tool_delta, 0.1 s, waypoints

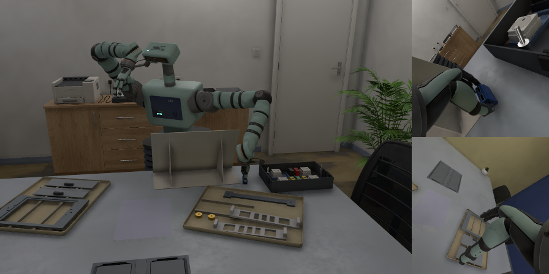R -357 293 1505, 0 100 0, -39 0 -92, 81, tips 13 -10 103, 18 89 104, 3 90 105. L 190 716 1540, 0 100 0, -2 0 -100, 29, tips 12 -12 105, 12 -70 106, 6 -37 62. Base. Camera 742, 0 31 95, 100 0 0

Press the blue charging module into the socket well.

R500500500500499500500 L500499499500500500483t501494500i500506500m500500499
